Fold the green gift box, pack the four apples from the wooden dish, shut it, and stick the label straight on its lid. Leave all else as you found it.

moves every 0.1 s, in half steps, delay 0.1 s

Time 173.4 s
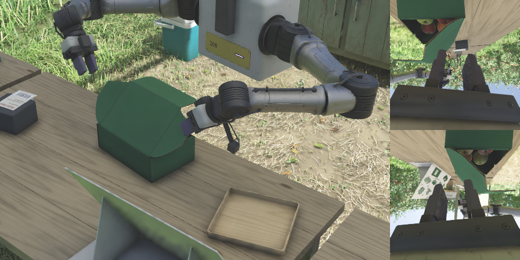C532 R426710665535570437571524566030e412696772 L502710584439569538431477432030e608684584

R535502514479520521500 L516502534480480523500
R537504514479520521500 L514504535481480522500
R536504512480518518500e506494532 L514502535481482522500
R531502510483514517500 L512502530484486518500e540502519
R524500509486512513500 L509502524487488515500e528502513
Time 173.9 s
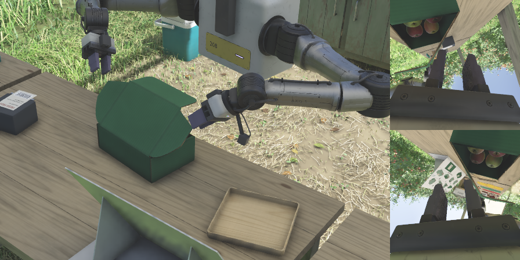C532 R435711668511561421574547547030e413696783 L506710593422560515450452428030e623686590

R513498505 L504498514
R504502500497502503500
hold
hold
hold
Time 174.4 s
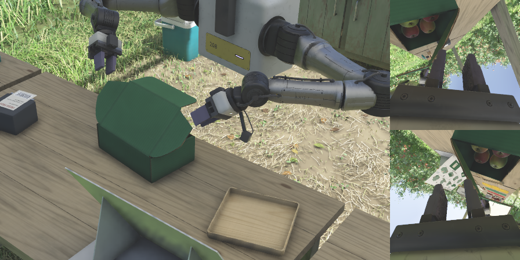C532 R437710669505557418574554542030e414696785 L507710596418557509455447428030e627686591

hold
R501500502 L501502502
R501500502 L501502502
hold
hold
hold
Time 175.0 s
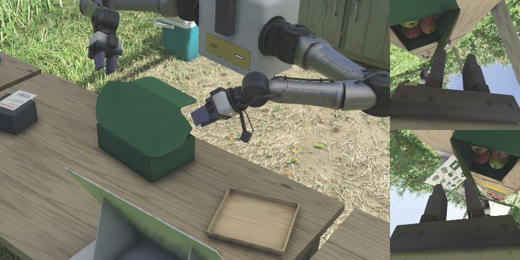C532 R437710669505557418574553542030e414696785 L507711596418557509455447428030e627686591

R503508503496494511500 L503506503488508503500
R509514505495486522500 L505514506477514506500
R511518506494482529500 L507518510471518509500
R511516506492482530500 L507516510469518510500
R510514507494484529500 L505514506470518507500
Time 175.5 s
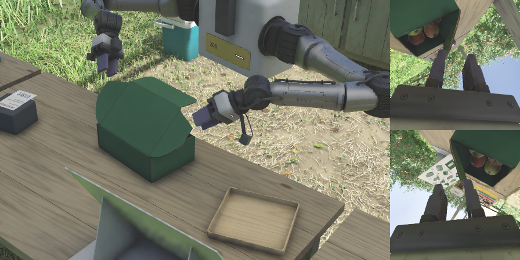C532 R439713670504555416560565546030e414697787 L508713597417554508451435442030e628687592

R508514503494486525500 L503514507475516507500
R506514493496490515500 L492516506485510505500
R504518480499496507494 L479518503495504503494
R501522464 L463522502
R500526452500500500500 L454526501
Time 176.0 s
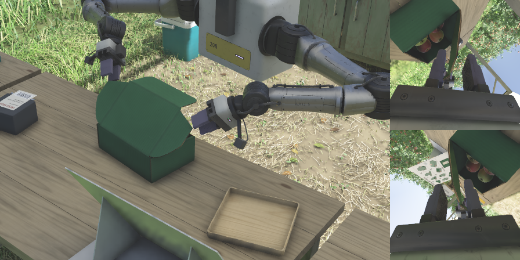C532 R441717668503552415545575548030e415700786 L506717599415552508450425457030e628689592

R501526455499500498494 L456526505
R502520466500500500494 L467520504
R501512484 L484510503500500500494
hold
hold
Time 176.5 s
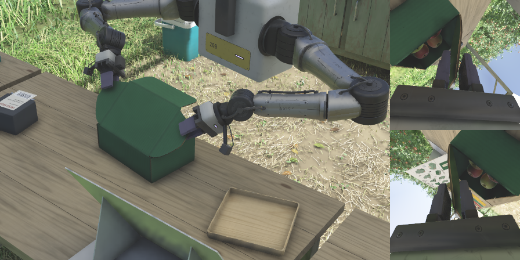C532 R441722660503552415545575548018e413704776 L498722599415552509450425457017e618690587

R500500500500500500494 L500500500499500498494
R500500500
R500500500500500500496 L499500498500500500496
hold
R500500500500500500497 L500500500500500500497
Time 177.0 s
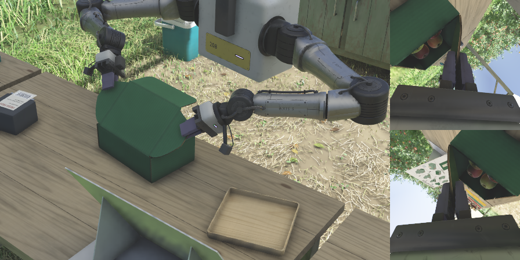C532 R441722660503552415545575548006e413704776 L498722599415552508449425457005e618690587

hold
hold
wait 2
L501500502500500500504
hold
hold
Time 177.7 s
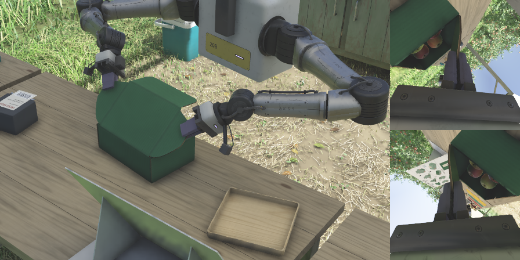C532 R441722660503552415545575548002e413704777 L498722599415552508450425458002e618690587

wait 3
R496500495502500499500 L493500494502500499500
R488500488 L486500489
R476498478503500497500 L476498478503500497500
R466496469505500496500 L466496469505500496500
R460494461507500492500 L457494460507498492500
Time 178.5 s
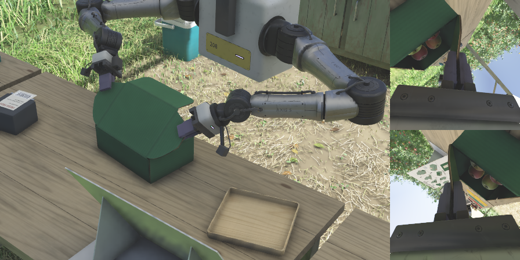C532 R438722657504553415547574549002e413703775 L495722597416553509448426456002e616689587

R456490457511502486500 L456490457512498488500
R456486457515504480500 L456486457518496483500e445480486
R456484458520506476500 L458484458524492480500e439478487
R464484466520510473500 L464484466527490478500e447478489
R472486473521514470500 L472486473529486478500
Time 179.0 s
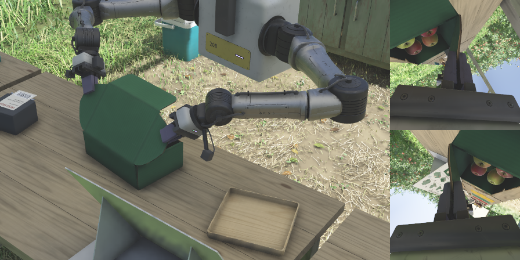C532 R427718647512562422559558556002e411699765 L484718586423562517441441444002e603686583

R477488480521516468500 L477488480529484478500
R481490482521518468500 L481490482529482478500
R483492483520522471500 L482492484527478478500
R486494484518526472500e501482473 L485494487527474481500
R493498490513530476500 L490496493522470485500
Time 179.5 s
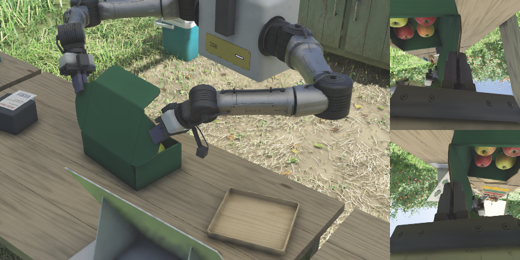C532 R422715642520570431579529553002e411696755 L479715582432570524442471424002e592683581

R500500496509534481500 L496498502517466490500
R509504500503538488500 L502502510512462497500
R513506505497540493500 L505504515507460501500e520478504
R518506505496542495500 L506504517506460504500e520478504
R517506503496542495500 L506504517506460504500e515478504
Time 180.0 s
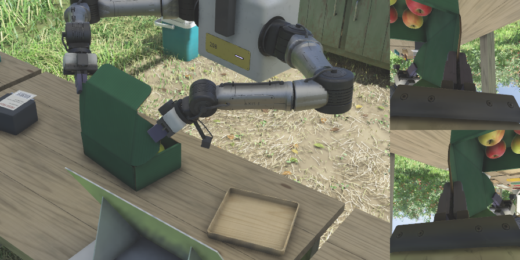C532 R423714642508569428595516526002e411693755 L478715583429569511469483406002e592679582

R516506501496540495500 L504504518506460504500
R518506501497540495500 L502504519506460504500
R518506501497542495500 L500504520506460504500
R519506498497542495500 L499504518506460504500
R518506496497540495500 L498504519506460504500
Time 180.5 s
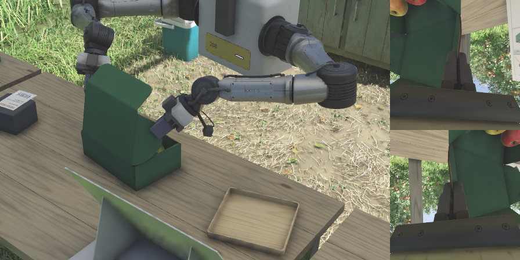C532 R428715642484566426599512490002e411693754 L479715588425566488504487401002e594676582

R517506494497540493500 L497504517508462503500
R517504494495540494500 L495504518508462503500
R516504492496540495500 L493504519507460501500
R515504491496540495500 L492504517505460502500e451498499
R515504491495540494500 L491504518508460503500e447494500
